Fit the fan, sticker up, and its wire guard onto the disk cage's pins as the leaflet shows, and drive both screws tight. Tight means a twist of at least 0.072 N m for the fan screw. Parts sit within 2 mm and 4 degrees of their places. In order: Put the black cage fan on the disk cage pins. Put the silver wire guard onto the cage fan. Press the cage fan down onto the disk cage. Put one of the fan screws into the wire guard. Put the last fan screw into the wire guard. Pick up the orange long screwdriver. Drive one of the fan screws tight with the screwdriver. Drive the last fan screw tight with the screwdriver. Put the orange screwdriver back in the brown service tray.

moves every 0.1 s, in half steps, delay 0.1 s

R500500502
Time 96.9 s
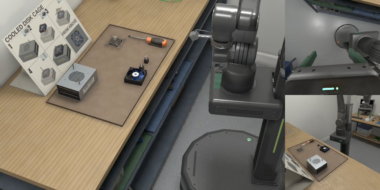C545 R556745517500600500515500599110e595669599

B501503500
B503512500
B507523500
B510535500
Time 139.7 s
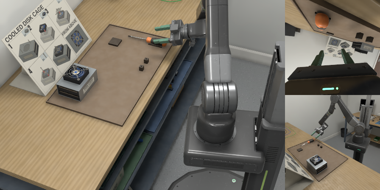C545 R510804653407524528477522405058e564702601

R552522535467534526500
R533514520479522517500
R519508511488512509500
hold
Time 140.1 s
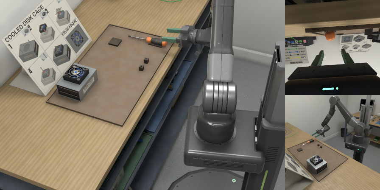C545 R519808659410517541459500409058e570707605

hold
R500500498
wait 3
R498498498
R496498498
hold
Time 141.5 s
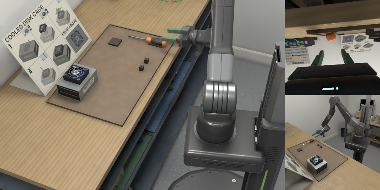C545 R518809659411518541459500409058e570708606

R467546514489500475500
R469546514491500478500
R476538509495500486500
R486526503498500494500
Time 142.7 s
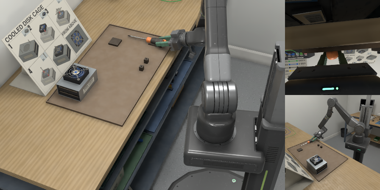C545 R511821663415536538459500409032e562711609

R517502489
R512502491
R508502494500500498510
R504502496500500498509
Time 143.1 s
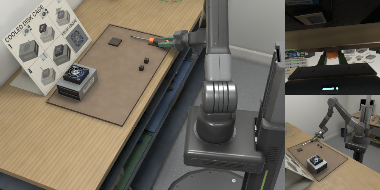C545 R513821662415536538459500409032e564710608

hold
hold
hold
R500498498502500506500
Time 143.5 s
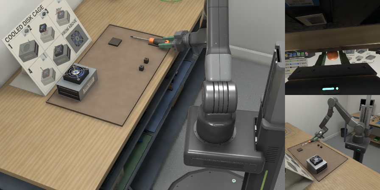C545 R514822661415537538459500409041e564710608

R498498498505500514500
R498498500509500522500
R498498500514500529500
R500498498516500531500
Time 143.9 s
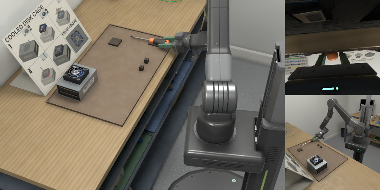C545 R514821662412528539459500409041e566714611

R500498498513500527500
R500498498509500518500
R500500498505500510460
R498498498502500504460
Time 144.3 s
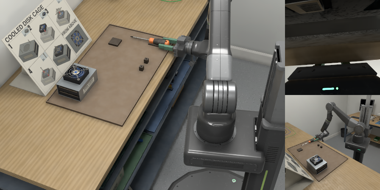C545 R514821662409507541459500409041e570725618

R498498498500500500460
R498500498500500500467
hold
hold
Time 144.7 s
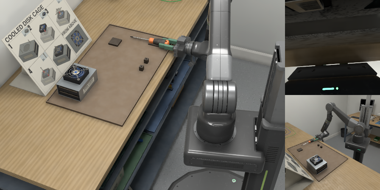C545 R514821662409506541459500409033e570725618

hold
hold
R500482498
R498462498502500498500
R493438490511496489500
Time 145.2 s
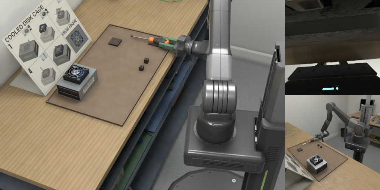C545 R514818662409506541459501409033e569722616

R487422483525488479500
R479414473544480464500
R472412465560472451500
R464412460567464446500
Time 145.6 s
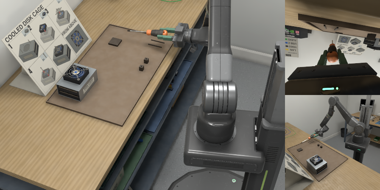C545 R510801656407519532476536410033e564702601

R462416462571458446500
R458420464571454448500
R456424464571452450500
R452428464570448454500
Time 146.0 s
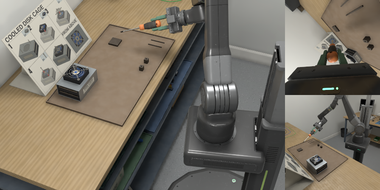C545 R501784649411542518525577442033e555685579

R450432465568444456500
R448438467566440458500
R444442465564438461500
R442446463560434463500
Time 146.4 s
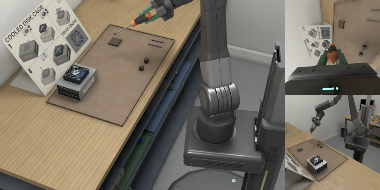C545 R491772642421561508560579494033e550678566

R440448461558430465500
R438452459556426467500
R436456457552424467500
R433462453548422467500
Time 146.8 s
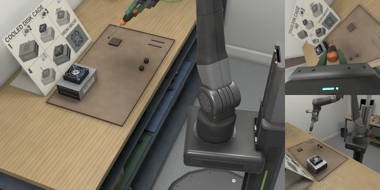C545 R478761634438578500563550559033e545675555

R431468452546420470500
R431472450543418472500
R429476446539414472500
R427482442535412472500
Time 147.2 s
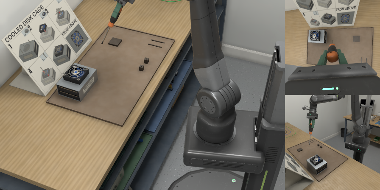C545 R462754623462593497514509599033e535676550

R427486438531412474500
R426492432525410475500
R426496430521408475500
R428502430517412475500
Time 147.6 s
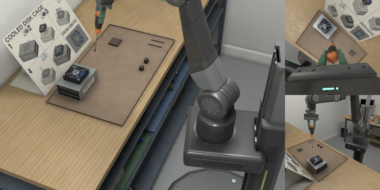C545 R447753611481598497457494590033e526678549

R434508431513420477500
R447514443507436484500
R462518458503454488500
R481518477502476494500
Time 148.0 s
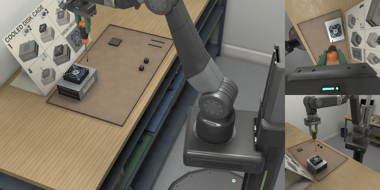C545 R433756598499600500414499551033e510684546

R495518490500490498500
R502510496
hold
hold
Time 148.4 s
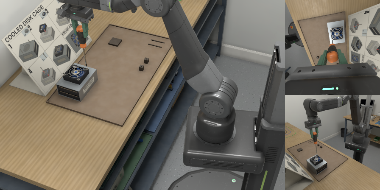C545 R432758596500600500412500547033e509685546

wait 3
R504496500
hold
R504498498
hold
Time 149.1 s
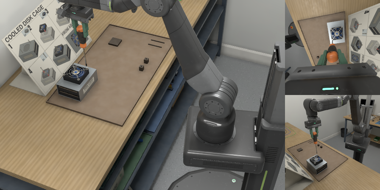C545 R433758596500600500412500547033e509685546

hold
R502502498
R502508498502500500500
R502510498
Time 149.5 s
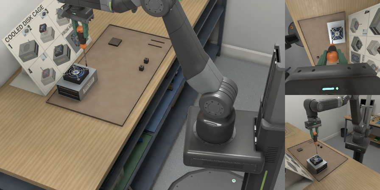C545 R433759596500600500412500548033e509685546

R502508498500502500500
R504506500500516500500
R504506500500538500500
R502504498500570500500
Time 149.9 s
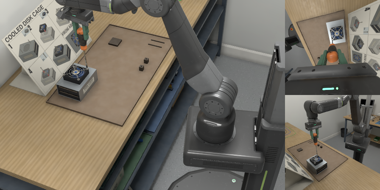C545 R433761596500600500416500555033e509685546

R502502498500598500500
R502502498500612500500
R502502498500616500500
R504502498500616500500
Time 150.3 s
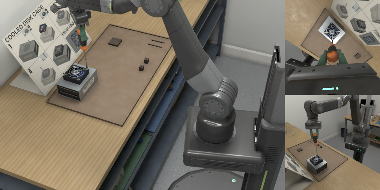C545 R433761596500600500473500596033e509685546

R504502498500616500500
R504502498500618500500
R502502498500618500500
R502502498500616500500
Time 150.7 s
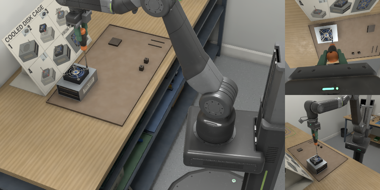C545 R433761596500600500555500583033e509685546

R502502498500616500500
R502502498500616500500
R502502498500616500500
R502502498500616500500
